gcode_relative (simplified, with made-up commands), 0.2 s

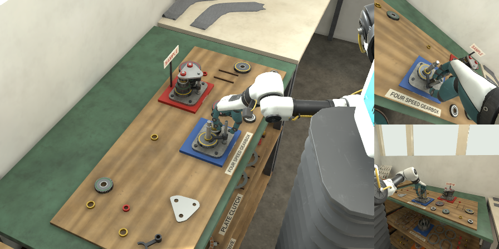R 322 -320 103, 2 2 -100, 89 -45 1, 28, tips 15 26 124, 24 68 125, 7 71 126, -10 40 63, -21 39 59. Camera 415 651 1074, 2 -71 -70, -100 -4 1

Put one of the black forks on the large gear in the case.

G91 G1 X8.2 Y-1.8 Z38.0 A0.0 B0.2 C0.3 S27.3
M100 (middle) -0.8 -1.4 -0.2
M100 (ring) 0.0 0.0 1.3
